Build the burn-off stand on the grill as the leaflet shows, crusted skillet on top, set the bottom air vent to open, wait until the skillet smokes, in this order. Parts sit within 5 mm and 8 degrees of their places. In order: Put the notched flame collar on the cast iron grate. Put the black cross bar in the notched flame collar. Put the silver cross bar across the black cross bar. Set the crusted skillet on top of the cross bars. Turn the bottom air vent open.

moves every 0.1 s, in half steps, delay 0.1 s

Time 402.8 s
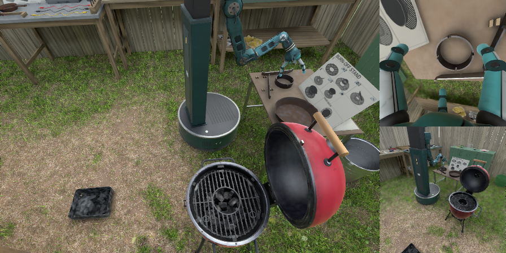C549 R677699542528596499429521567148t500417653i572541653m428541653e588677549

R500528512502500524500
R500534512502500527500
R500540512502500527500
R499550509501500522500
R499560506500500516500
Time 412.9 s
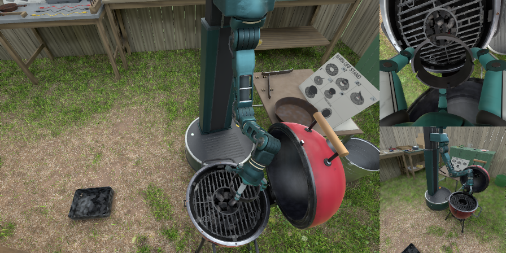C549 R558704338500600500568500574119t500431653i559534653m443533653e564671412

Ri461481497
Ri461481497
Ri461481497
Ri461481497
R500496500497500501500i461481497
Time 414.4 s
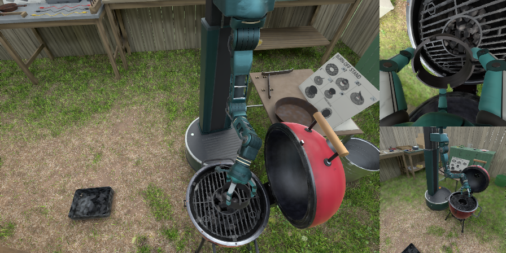C549 R548715335498595468566526571119t500431653i559534653m443533653e560678431

R469544505528500501500i461481497
R478530505530502497500i461481497
R486518503527500498500i461481496m535481496
R491512504524500498500i461481496m535481496
R493508503517500499500i461481497
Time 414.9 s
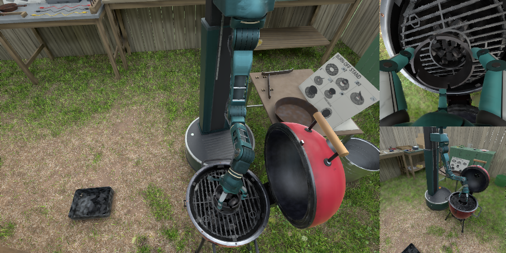C549 R541726337499600495566504575119t500431653i559534653m443533653e557674419

R496504502512500500500i461481497
Ri461481497
Ri461481496m535481496
Ri461481496m535481496
Ri461481496m535481496
R502498501i461482497
R507506504501500498500i461482497
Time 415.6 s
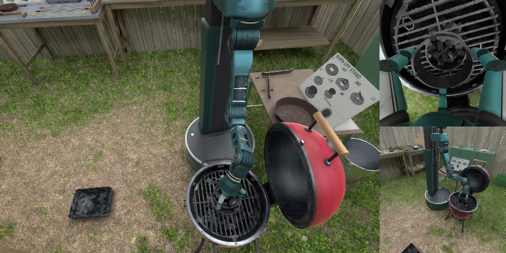C549 R540727337499600500566500575119t500431653i559534653m443533653e557673417

R511518509i461482496m535481496
R513530510498502499500i460482496m535481496
R511538509i460482496m535481496
R506538506500500500500i460482497
R502534501i460482497
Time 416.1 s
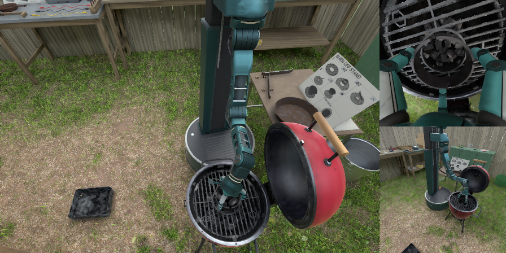C549 R543734339501600500567500575119t500431653i559534653m443533653e557674419

R501526498i460482496m535481496
R500516500i460482496m535481496
R502506501i460482496m535481496
Ri460482496m535481496
R499496502i460482496m535481496
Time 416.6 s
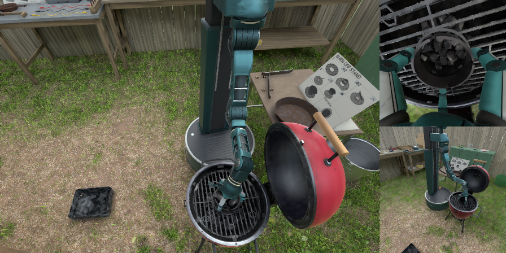C549 R543741339501600500566500575119t500431653i559534653m443533653e558673418

Ri460482496m535481496
Ri460482496m535481496
R500500500i460482496m535481496
R500504500i460482496m535481496
R500504500i460482496m535481496
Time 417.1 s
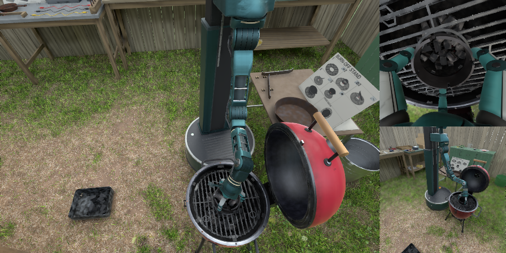C549 R543742339501600500566500575119t500431653i559534653m443533653e557673418

R500504500499500502500i460482496m535481496
R500506500i460482496m535481496
R500508500i460482496m535481496
R500508500i460482496m535481496
R500508500i460482496m535481496
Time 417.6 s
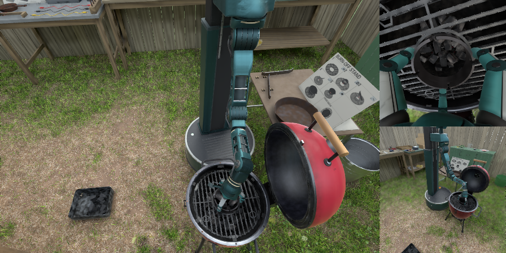C549 R543744339500600500566500575119t500431653i559534653m443533653e558673418

R500506500i460482496m535481496
R499508502i460482497m535481497
Ri460482497m535481497
R500498500i460482497m535481497
Ri460482497m535481497
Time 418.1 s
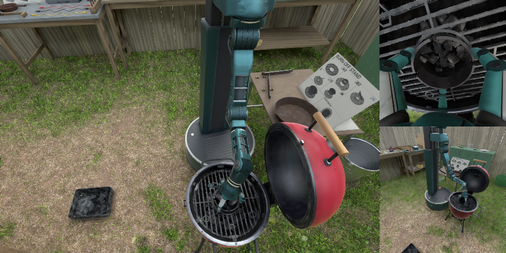C549 R543745339500600499566501575119t500431653i559534653m443533653e557673417

Ri460482496m535481496
Ri460482496m535481496
Ri460482497m535481497
Ri460482497m535481497
R501502503t500518501i473488501m523488500
Rt500504501i494497501m506497501
Rt500499500i501500500m499500500
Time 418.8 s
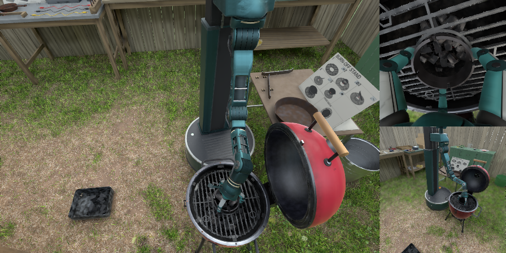C549 R543745339500600499566501575120t500430653i560535653m442533653e557673417

Rt500499500i501501500m499501500
Rt500499500i501501500m499501500
Rt500499500i502501500m498501500
Rt500494500i506503500m494504500
Rt500491500i507504500m492505500
Rt500493500i505503500
Rt500498500
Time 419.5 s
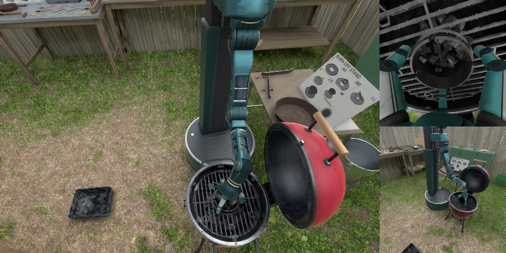C549 R543746339500600500566500575141t500419653i568539653m433539653e558673417

hold
Rt500502500
R498496499
R500488500
R500478500
R500468500
R500458500
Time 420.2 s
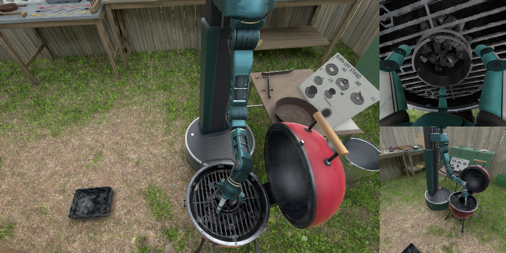C549 R543743339500600499566501575141t500421653i568539653m432539653e558674418

R500454500
R500454500
R500462500
R500474500
R500488500
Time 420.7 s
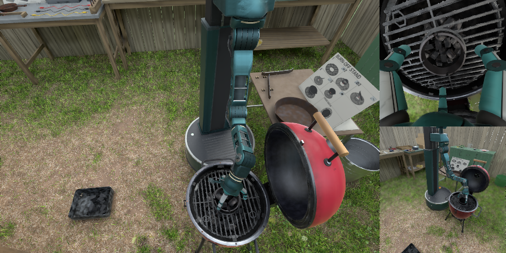C549 R543731339500600499566501575141t500421653i568539653m432539653e558674419

hold
hold
B498500500
B490500500
B476500500
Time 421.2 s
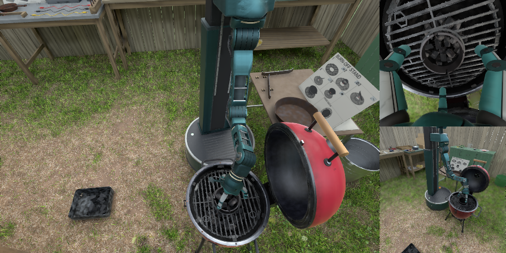C549 R543730340500600500566500575141t500421653i568539653m432539653e558674419

B462500500
B451500500
B445500500
B442500500
B445500500
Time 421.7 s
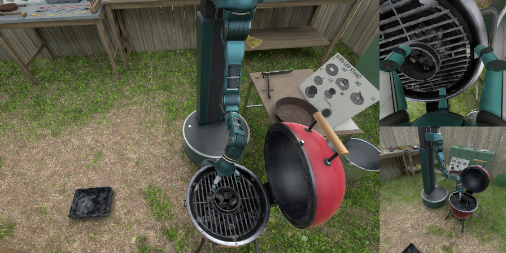C549 R538730363500600500566500575141t500421653i568539653m432539653e553674440

B451500500
B462500500
B475500500
hold
hold
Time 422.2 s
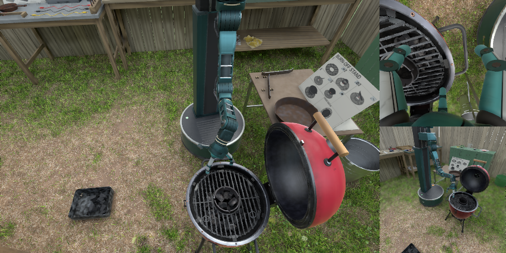C549 R533730384500600499566501575141t500421653i568539653m432539653e548674463

hold
hold
hold
hold
hold
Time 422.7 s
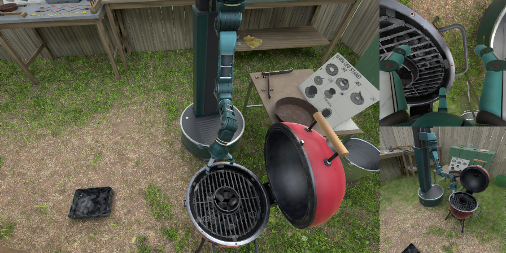C549 R533730384500600500566500575141t500421653i568539653m432539653e548674463

R520498510497498501500t500502500i498499500m502499500
R541494521492494502500t500508500i493496500m506496500
R563490531487492502500t500511500i490494500m510495500
R575488539487490502500t500510500i491495500m509495500
R582488546487488499500t500507500i491495500m509495500
